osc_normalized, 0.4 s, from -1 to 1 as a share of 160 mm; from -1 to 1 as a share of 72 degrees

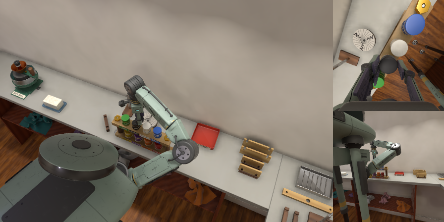R 538 144 221, 0 0 -100, -72 -70 0, 41. Base. Camera -24 -518 1405, 46 39 -80, 64 -77 -1

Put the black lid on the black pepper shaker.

[-0.074, 0.088, -0.044, 0.000, 0.000, 0.000, 0.39, 0.000, 0.000, 0.000]
